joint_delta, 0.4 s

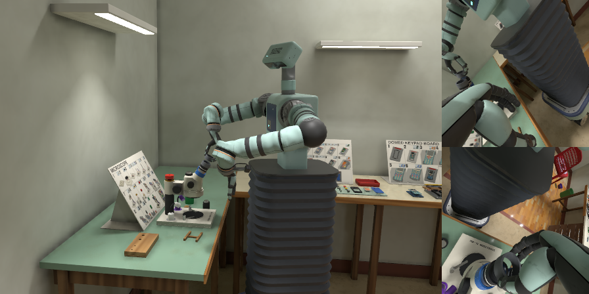R joints 70 30 -60 114 109 -103 -22, 359 15 293, 50 -7 -86, -67 60 -44, 32, tips 13 16 104, 20 62 105, 4 61 105. L joints 9 87 -24 109 143 -83 -66, 302 360 221, 0 0 -100, 21 98 0, 48, tips 13 -9 104, 20 -69 105, 6 -69 105. Torso joints 336. Base. Camera 460 1665 631, -9 -98 -17, -100 9 2

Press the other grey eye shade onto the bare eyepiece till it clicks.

R497499500498496502497485t502533488i498483496m500484494 L500500500499500500500500t500500500i500500500 B500500500
